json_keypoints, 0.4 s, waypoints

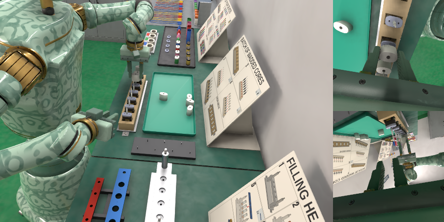R 359 -243 167, 26 91 -33, -96 28 1, 18. L 380 111 112, 0 0 -100, -100 3 0, 34. Base. Camera 540 -873 678, -2 80 -60, 100 6 5
{"right": {"points": [328.1, -351.6, 205.8, 377.5, -247.8, 166.4, 341.0, -237.3, 166.7]}, "left": {"points": [379.9, 110.3, 231.6, 353.3, 111.3, 111.5, 407.2, 109.9, 111.7]}, "base": [0.0, 0.0, 0.000]}

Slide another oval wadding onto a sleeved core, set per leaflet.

{"right": {"points": [328.2, -351.5, 205.7, 377.5, -247.7, 166.4, 341.0, -237.2, 166.6]}, "left": {"points": [379.3, 110.0, 211.3, 352.9, 110.9, 91.2, 406.6, 109.5, 91.4]}}
